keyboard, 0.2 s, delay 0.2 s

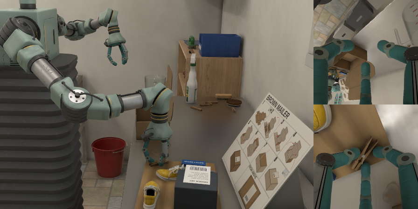R 17 584 1202, 0 100 -1, -45 1 89, 27, tips 0 -20 147, 19 11 147, -19 11 147. L -178 362 1887, 24 94 -25, 30 17 94, 46, tips 0 31 147, 27 -15 146, -27 -16 147. Base. Camera 1487, 1 30 95, 100 -2 0

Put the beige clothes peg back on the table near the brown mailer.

R> x23 thumb 0 -2 -1 index -1 -1 -1 middle 2 0 -1 L> x1
